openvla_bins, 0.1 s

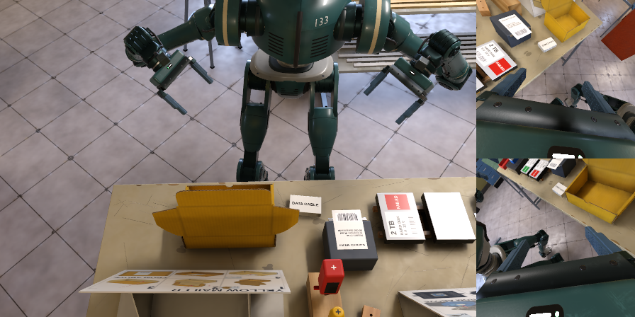R -119 -178 1198, 70 65 30, -58 76 -29, 110. L 396 -145 1160, -63 71 32, -57 -70 43, 110. Base. Camera 1090, -4 -60 -80

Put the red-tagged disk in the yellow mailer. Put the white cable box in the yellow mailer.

128 128 128 128 128 128 255 128 128 128 128 128 128 255 132 115 131
